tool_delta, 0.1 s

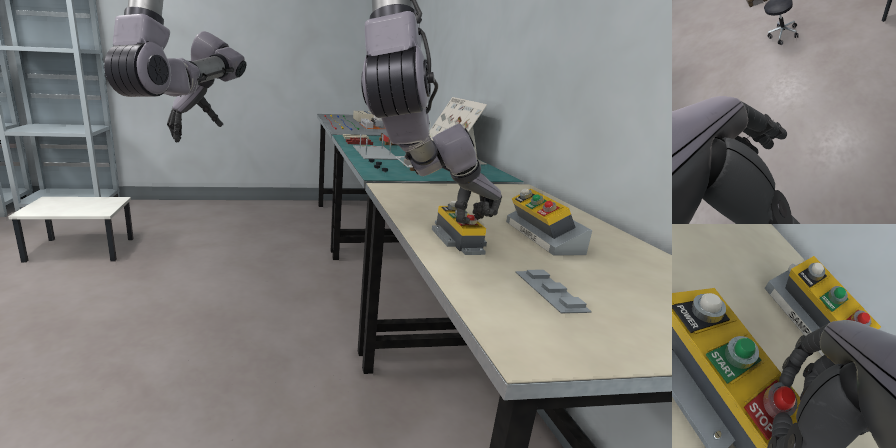R 339 351 1021, -1 100 1, 88 1 48, 12, tips 14 27 108, 23 65 109, 5 43 70, -11 40 62, -27 38 56. L -375 188 1274, 23 92 33, 95 -28 13, 96, tips 15 12 123, 26 -105 124, 5 -106 125, -16 -106 122, -40 -102 103. Base. Camera 1211, 1 34 94, 100 -4 0

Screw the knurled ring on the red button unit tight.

R500499500499499537488t505520491i499480489m500500497r500500497l500500499 L500500500 B500500500
